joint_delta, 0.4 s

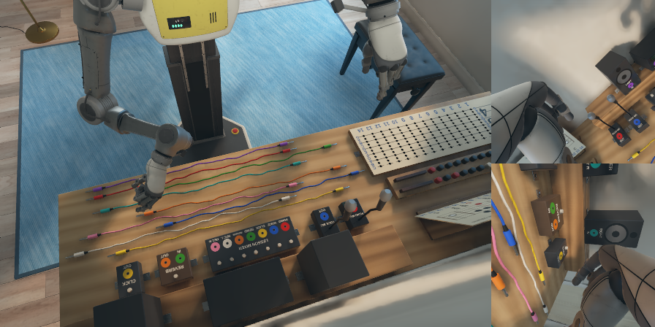R joints 12 25 -45 108 -35 -101 24, 520 -299 155, -1 -79 -61, 100 -2 0, 45, tips 12 8 134, 16 91 136, 6 47 81, -10 43 72. L joints 53 84 -26 135 71 -94 56, 546 363 533, 1 18 -98, -100 1 -1, 48, tips 11 -7 134, 16 -94 136, 6 -47 81, -11 -43 72. Torso joints 854. Base. Camera 947 -97 1074, -44 16 -88, 28 96 4

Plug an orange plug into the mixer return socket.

R495496496469496526521478t503515500i500483499m500500500r500500500 L391486416505305545468478t503485500i500517500m500500500r500500500 B500500500
